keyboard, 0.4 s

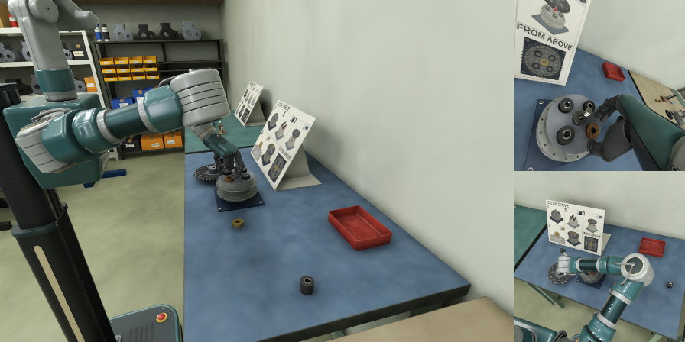R -103 364 796, 0 100 0, 94 0 -35, 42, tips 15 19 124, 24 75 125, 6 75 125, -10 40 66, -22 39 59. Base. Camera 480, -1 41 91, 100 3 0

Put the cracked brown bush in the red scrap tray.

> f11 s1 x2 thumb 0 1 0 index 0 -1 0
